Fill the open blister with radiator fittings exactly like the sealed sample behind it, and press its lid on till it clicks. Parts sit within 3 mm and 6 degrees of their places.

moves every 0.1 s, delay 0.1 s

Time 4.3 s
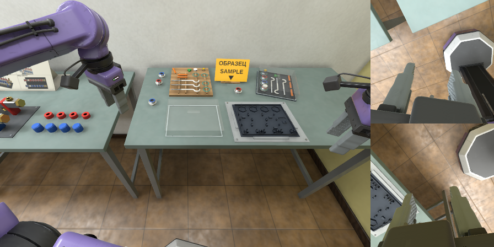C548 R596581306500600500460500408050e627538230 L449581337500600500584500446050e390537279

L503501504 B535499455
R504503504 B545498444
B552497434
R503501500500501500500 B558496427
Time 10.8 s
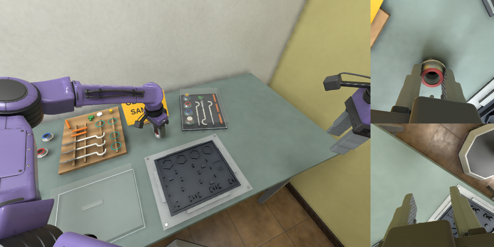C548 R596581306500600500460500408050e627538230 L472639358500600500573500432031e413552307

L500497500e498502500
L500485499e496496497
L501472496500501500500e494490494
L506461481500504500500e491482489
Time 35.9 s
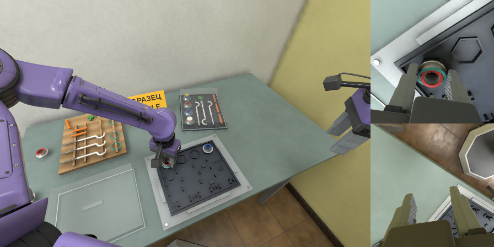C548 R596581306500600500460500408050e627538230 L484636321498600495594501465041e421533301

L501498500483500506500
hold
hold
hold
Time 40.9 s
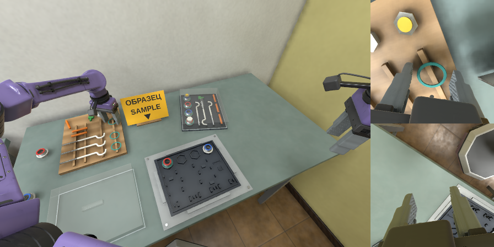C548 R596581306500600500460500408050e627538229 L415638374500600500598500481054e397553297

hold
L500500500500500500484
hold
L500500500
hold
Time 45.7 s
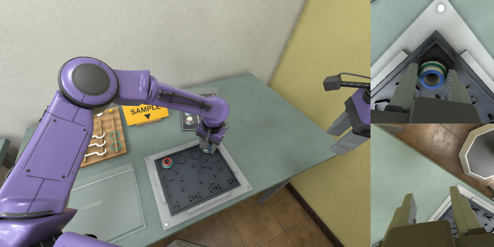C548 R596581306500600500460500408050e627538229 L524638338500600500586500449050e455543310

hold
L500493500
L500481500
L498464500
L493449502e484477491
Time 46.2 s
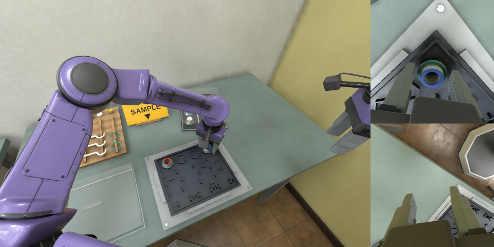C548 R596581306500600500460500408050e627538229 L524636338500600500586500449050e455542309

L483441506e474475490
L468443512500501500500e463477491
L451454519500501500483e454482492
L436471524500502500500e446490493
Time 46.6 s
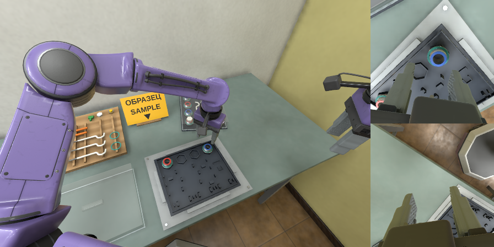C548 R596581306500600500460500408050e627538230 L520619339501600500586500449050e448535306

L426485528e442499494
L421495530499502501500e442505494
L419499531499502501500e444510493
L418501531499502501500e447512491
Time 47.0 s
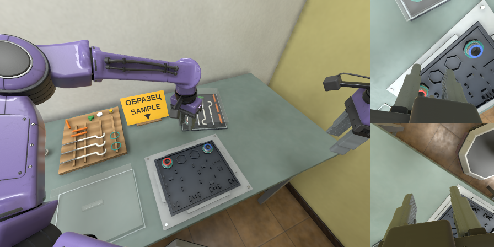C548 R596581306500600500460500408050e627538230 L499612347501600501585499447033e430532304

L418501531500502501500e449514489
L418501530500502501500e453516488
L418501530500502501500e458517488
L418501531500502501500e463518488
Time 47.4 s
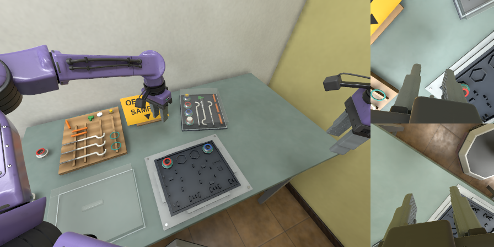C548 R596581306500600500460500408050e627538229 L473611357501600500583499445033e414537300

L418501531500502501500e468518489
L418501531500502501500e473517490
L418501531500502501500e478518493
L418502531500502501500
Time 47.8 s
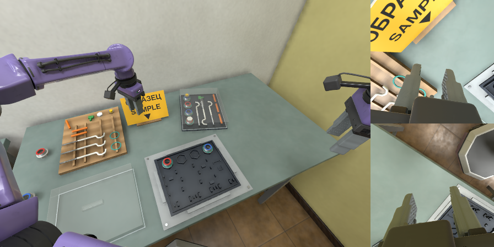C548 R596581306500600500460500408050e627538229 L448611366501600500582499443033e403542297

L418502531500502501500
L418501531500502501500
L419505530500502501500
L423511529501502501500
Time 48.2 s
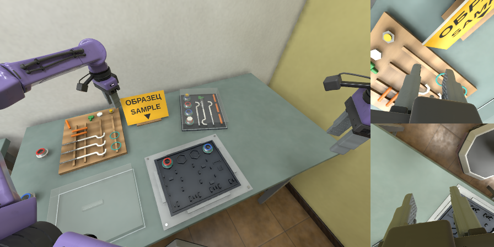C548 R596581306500600500460500408050e627538229 L422612376501600500581499441033e399547296

L433524525501502501500
L447539520e509531516
L464547514
L479545508
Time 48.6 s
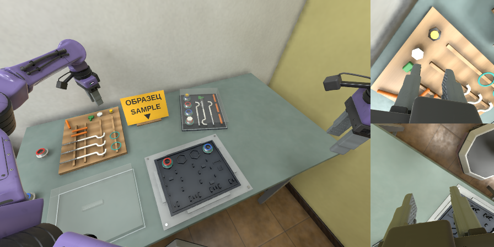C548 R596581306500600500460500408050e627538230 L400617384501600500579499439033e401554301

L489533504
L496519501
hold
hold
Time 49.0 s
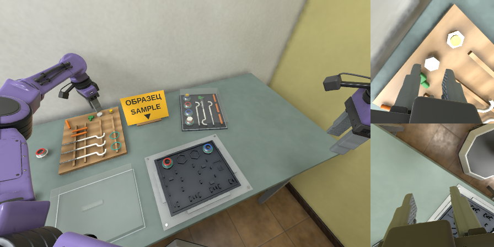C548 R596581306500600500460500408050e627538229 L395629386501600500579500439033e403561303

hold
hold
L499509500
L499518500
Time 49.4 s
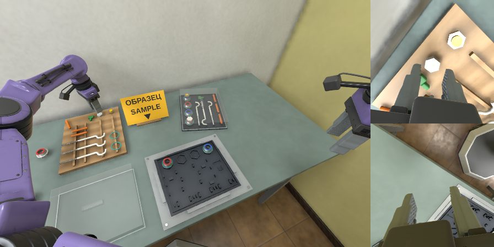C548 R596581306500600500460500408050e627538229 L395630386500600500579500439033e403561303

L499525499
L500525500
L500518500
hold
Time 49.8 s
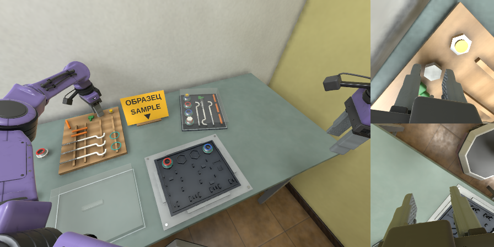C548 R596581306500600500460500408050e627538229 L394637386500600500579500439033e403564304

hold
hold
hold
hold
L500500500500500500483
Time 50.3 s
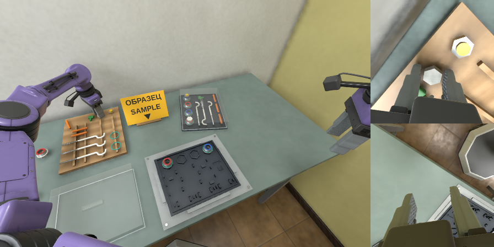C548 R596581306500600500460500408050e627538230 L394639386500600500579500439033e403565305

hold
hold
hold
L501493500500500500492
L501480499
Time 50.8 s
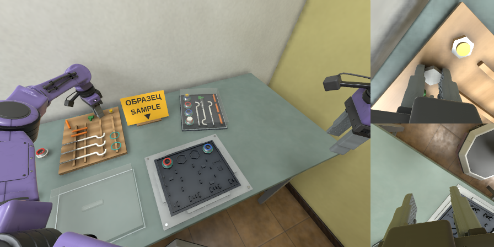C548 R596581306500600500460500408050e627538229 L394639386500600500579500439023e403565304

L509468493
L523461482e478473479
L540466469e471472471
L555476458e470475468
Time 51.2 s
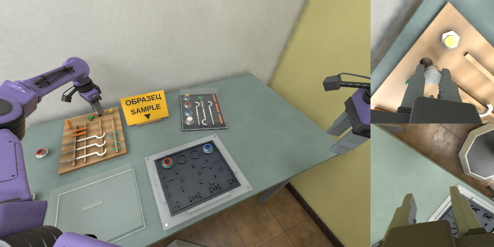C548 R596581306500600500460500408050e627538229 L398630383500600501579500439023e401560302

L564487451e474481470
L568495448e480487476
L570499447e486490481
L571500446e492491487
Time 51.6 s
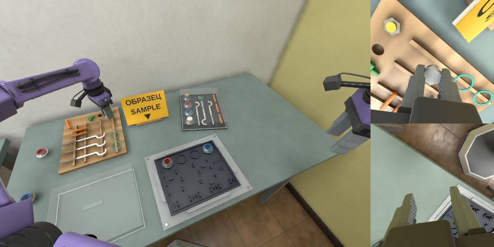C548 R596581306500600500460500408050e627538230 L421625367499600501579501439023e391552290

L571500446e497490492
L571500446e503488498
L571500446e509485503
L571500446e515482507
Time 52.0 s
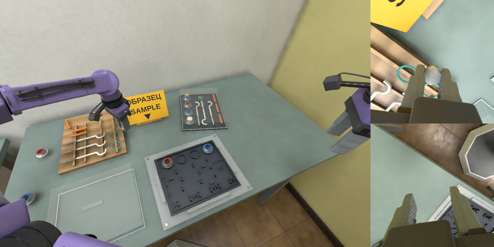C548 R596581306500600500460500408050e627538230 L443625351500600501579501439023e391548289

L571500446e521480511
L571500446e528478515
L570501447e534477518
L568503448e540477519
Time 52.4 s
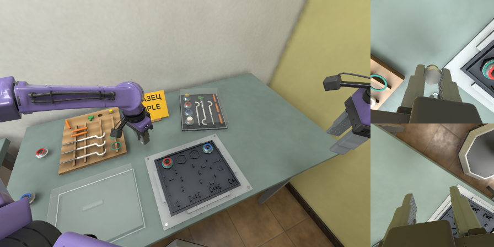C548 R596581306500600500460500408050e627538230 L463625336499600501579501439023e396543291

L559506454e540482518
L545509465
L529510477
L515507488
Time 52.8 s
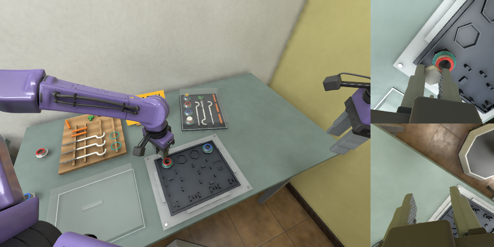C548 R595581306500600500460500408050e627538230 L481627323499600501579501439023e408537297

hold
L502501498
hold
hold
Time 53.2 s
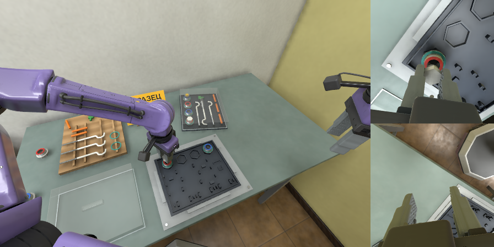C548 R596581306500600500460500408050e627538229 L483628321500600500579500439023e411536299

L501506500
L502513500
L502517500
L501517500
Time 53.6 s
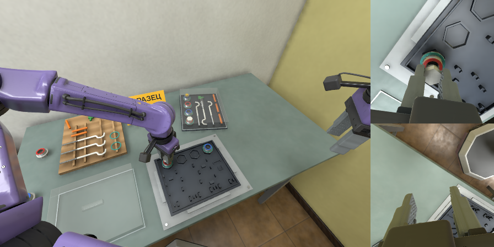C548 R596581306500600500460500408050e627538230 L484630321500600500579500439023e412536299

L500512500
hold
hold
hold
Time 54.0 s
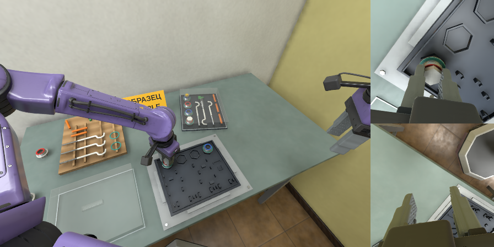C548 R596581306500600500460500408050e627538230 L484634321500600500579500439023e413538301

hold
L500501500500500500510
L500501500500500500509
hold
hold
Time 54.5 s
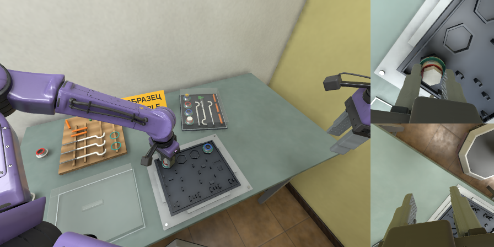C548 R596581306500600500460500408050e627538229 L484634321500600500579500439032e413538301

L500492500
L500479500e494494494
L497463503e488490487
L491449508e482487481
L480447518e476490478
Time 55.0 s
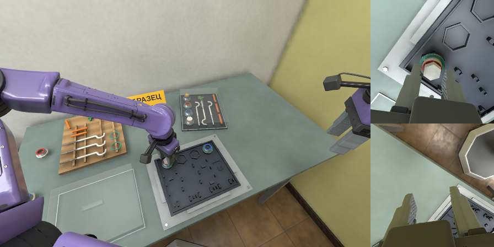C548 R596581306500600500460500408050e627538229 L484629321500600500579500439032e412537299

L466453531e471498478
L453467544e469508482
L443482553e470517487
L438493558e475520492
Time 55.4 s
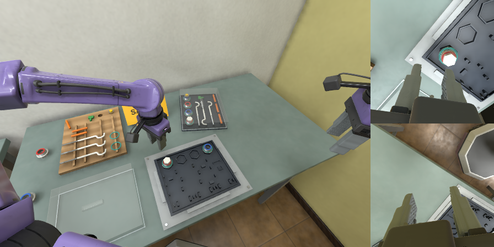C548 R596581306500600500460500408050e627538230 L475614329501600501579500439032e403535293

L435499559e479521495
L435500560e486519499
L434501560e491517502
L434501560e497515506
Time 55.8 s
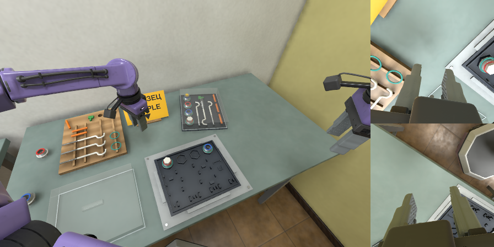C548 R596581306500600500460500408050e627538229 L456612347501600500579499439032e396541290

L434501560e502514510
L434501560e508513515
L434501560e515513521
L435504559e521515525
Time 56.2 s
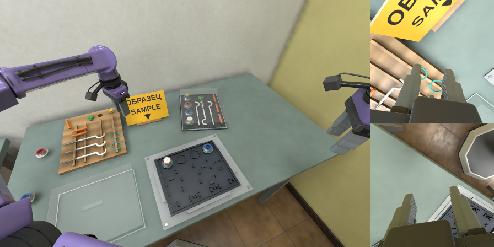C548 R596581306500600500460500408050e627538229 L435612366501600500579499439032e396546293

L438510558e528520530
L445522551e531527532
L456538541
L469546528
